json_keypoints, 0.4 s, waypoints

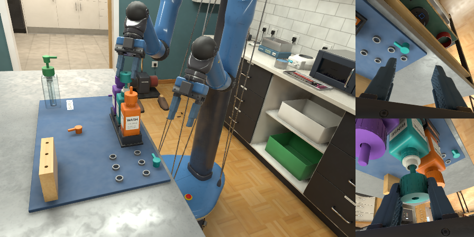R 495 149 226, 37 43 -82, -75 66 0, 40. L 413 372 154, 38 18 -91, -42 91 0, 56. Base. Camera 830 881 532, -54 -68 -50, -82 57 12
{"right": {"points": [449.7, 98.0, 324.7, 516.9, 129.5, 225.8, 472.3, 169.2, 226.1]}, "left": {"points": [367.4, 350.7, 263.2, 397.2, 406.3, 154.3, 428.9, 337.6, 154.2]}, "base": [0.0, 0.0, 0.000]}

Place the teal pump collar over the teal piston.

{"right": {"points": [448.9, 98.5, 314.8, 514.3, 131.6, 216.0, 473.3, 168.0, 216.2]}, "left": {"points": [367.3, 350.7, 263.2, 397.2, 406.3, 154.3, 428.8, 337.7, 154.2]}}
